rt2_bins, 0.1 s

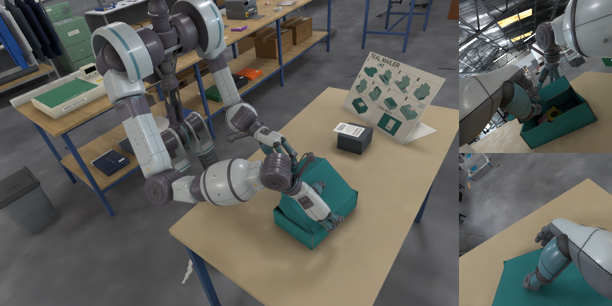R 746 -31 915, 1 78 -62, 72 -44 -54, 98, tips 22 -1 153, 30 117 155, 6 117 154. L 565 -6 969, 58 -7 -81, -80 9 -59, 5, tips 21 -46 153, 30 -71 154, 6 -71 154. Base. Camera 1049 -662 1673, -61 52 -60, 73 67 -17

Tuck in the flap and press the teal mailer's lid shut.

0 128 128 128 129 130 126 48 128 128 128 128 127 128 128 128 128 129 128 128 128 124 128 241 128 128 128 128 128 128 128 128 128 128 128 128
